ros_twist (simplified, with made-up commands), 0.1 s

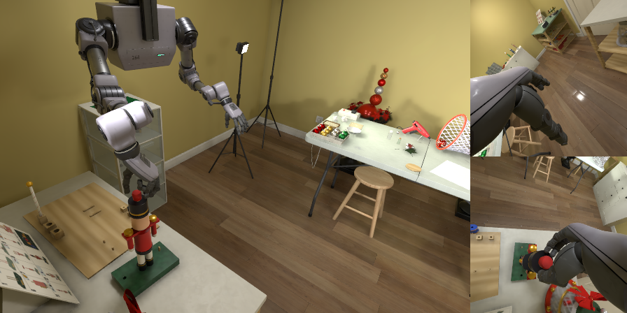R 635 -364 361, -15 -31 -94, 41 85 -34, 38, tips 15 20 124, 23 73 125, 5 73 125, -11 40 66, -27 37 59. L 306 344 239, 10 12 -99, -99 6 -9, 96, tips 15 12 123, 26 -105 124, 5 -106 125, -16 -106 122, -40 -102 103. Base. Camera 1290 -635 898, -60 61 -51, 68 73 7

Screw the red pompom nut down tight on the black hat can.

right_twist: {linear: {x: -0.006, y: -0.005, z: 0.003}, angular: {x: 0.00, y: 0.00, z: 2.02}}
right_gripper: {position: 0.038}
right_thumb: {thumb_x: 0.000, thumb_y: 0.000, thumb_z: 0.000}
right_index: {index_x: 0.000, index_y: 0.000, index_z: 0.000}
right_middle: {middle_x: 0.000, middle_y: 0.000, middle_z: 0.000}
right_ring: {ring_x: 0.000, ring_y: 0.000, ring_z: 0.000}
right_little: {little_x: 0.000, little_y: 0.000, little_z: 0.000}
left_twist: {linear: {x: 0.000, y: 0.000, z: 0.000}, angular: {x: 0.00, y: 0.00, z: 0.00}}
left_gripper: {position: 0.096}
left_thumb: {thumb_x: 0.000, thumb_y: 0.000, thumb_z: 0.000}
left_index: {index_x: 0.000, index_y: 0.000, index_z: 0.000}
left_middle: {middle_x: 0.000, middle_y: 0.000, middle_z: 0.000}
left_ring: {ring_x: 0.000, ring_y: 0.000, ring_z: 0.000}
left_little: {little_x: 0.000, little_y: 0.000, little_z: 0.000}
cmd_vel: {linear: {x: 0.000, y: 0.000}, angular: {z: 0.00}}
